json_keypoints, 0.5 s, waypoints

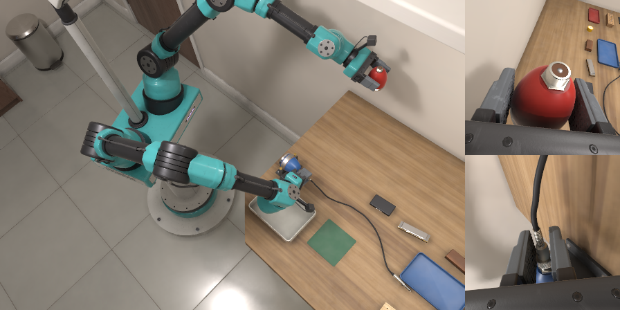R 730 -9 62, 28 84 -46, -17 -43 -89, 18. L 871 279 328, 92 -18 -35, -20 -98 -1, 60. Camera 952 -580 1396, -33 36 -87, 89 42 -16
{"right": {"points": [696.1, -109.9, 117.4, 733.0, -0.8, 78.8, 726.7, -17.3, 45.0]}, "left": {"points": [760.7, 300.7, 370.1, 862.9, 239.5, 327.4, 878.7, 318.2, 327.9]}}

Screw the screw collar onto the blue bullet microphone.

{"right": {"points": [709.1, -77.3, 156.5, 732.7, -1.0, 66.5, 727.1, -16.0, 54.5]}, "left": {"points": [760.5, 300.8, 370.5, 863.7, 244.5, 327.9, 877.5, 313.5, 328.4]}}
